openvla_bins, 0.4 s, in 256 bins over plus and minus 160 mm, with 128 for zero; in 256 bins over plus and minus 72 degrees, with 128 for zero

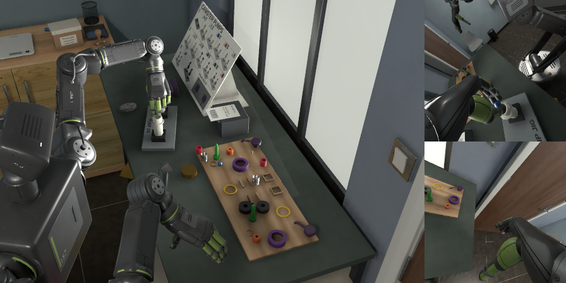R -35 254 1165, 0 76 65, 99 10 -11, 96, tips 15 -12 123, 21 106 124, 4 106 125, -13 107 122, -28 104 102. L -200 -107 1713, 0 76 65, -21 -64 74, 11, tips 15 -32 125, 24 -57 125, 6 -58 126, -10 -41 61, -21 -40 55. Base. Camera 1183, 0 -76 -65

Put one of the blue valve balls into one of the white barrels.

128 128 128 128 128 128 255 128 128 128 128 128 128 128 128 128 128 128 128 128 128 128 128 128 137 128 128 128 0 128 128 128 128 128 128 128 128 128 128 128 128 128 128 128 128 128 128
